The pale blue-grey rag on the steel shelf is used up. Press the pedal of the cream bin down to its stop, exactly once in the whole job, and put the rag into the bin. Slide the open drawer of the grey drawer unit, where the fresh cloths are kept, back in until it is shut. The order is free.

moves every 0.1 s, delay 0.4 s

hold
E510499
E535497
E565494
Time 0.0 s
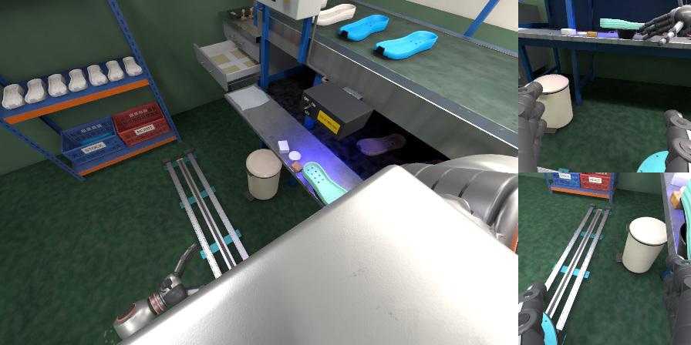C555 R555675311440555558564491576126t500425645i523574647m500574647r477574647e638581304 L455685277572517567568504426126t500576645i523426647m500426647r477426647e408630167 E468555

E587492
E588492
E568493
hold
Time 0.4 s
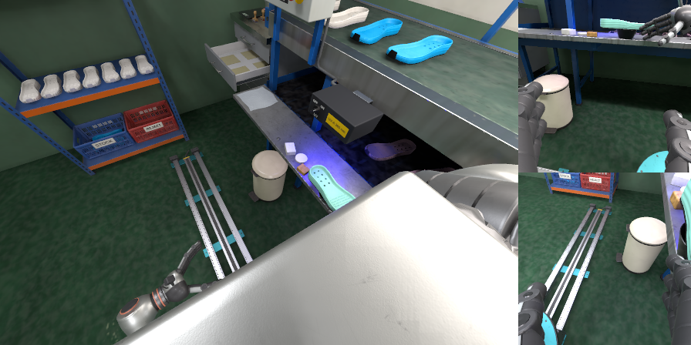C555 R561675306444555562570491571126t500425645i523574647m500574647r477574647e643581293 L459685281577517561561504421126t500576645i523426647m500426647r477426647e404631175 E473555

hold
hold
hold
hold
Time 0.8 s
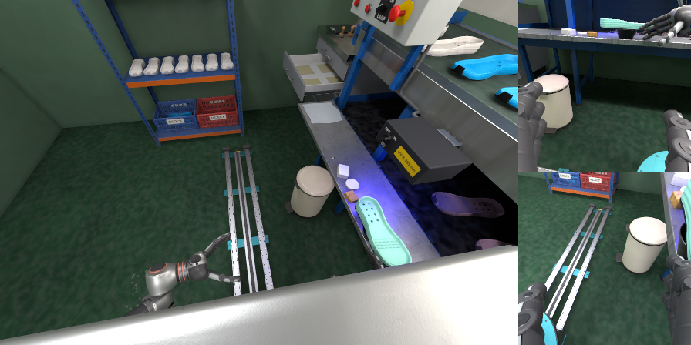C553 R583676281470555578591491541126t500425645i523574647m500574647r477574647e656582240 L479686293594517530530504405126t500576645i523426647m500426647r477426647e390631214 E493553

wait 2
R491503497498504502500
R482507494497508505500
R475510491496511507500
R471511490496513508500
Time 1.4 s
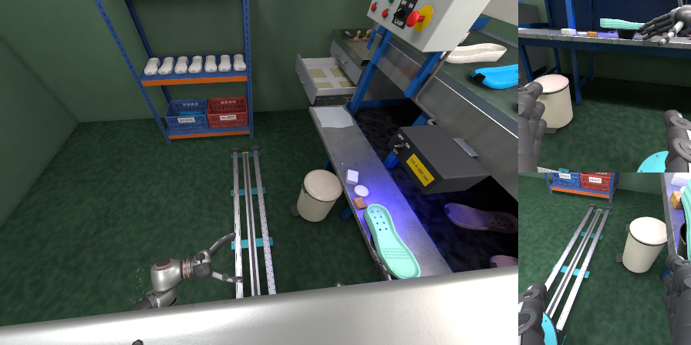C553 R584676279472555578591491540126t500425645i523574647m500574647r477574647e656582237 L480686293594517528528504404126t500576645i523426647m500426647r477426647e390631216 E494553

R469512488496514508500
R469514487495513507500
R472513488496510506500
R478510489498508504500
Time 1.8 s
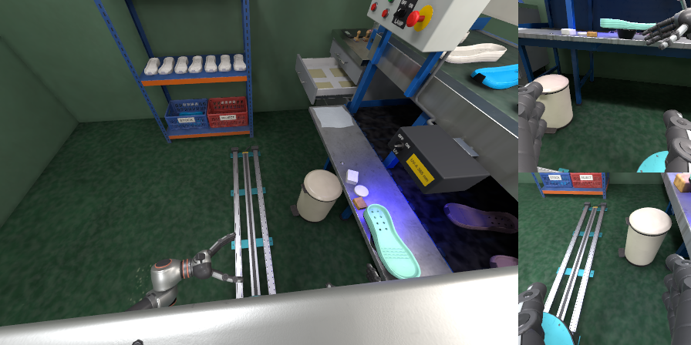C553 R576680276477557579596500527126t500425645i523574647m500574647r477574647e652589230 L480686293594517528528504404126t500576645i523426647m500426647r477426647e390631216 E494553

R488506493499504502500
R497502498499501501500
R500500500
hold
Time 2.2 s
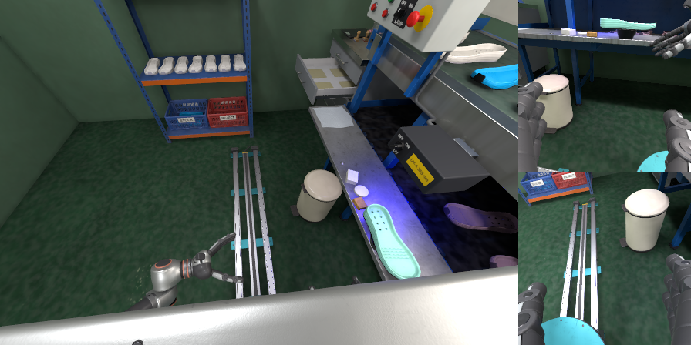C553 R564685271486560579599511509126t500425645i523574647m500574647r477574647e641603217 L480686293594517528528504404126t500576645i523426647m500426647r477426647e390631216 E494553

hold
B504500497
B510500491
B518500485
B526500479
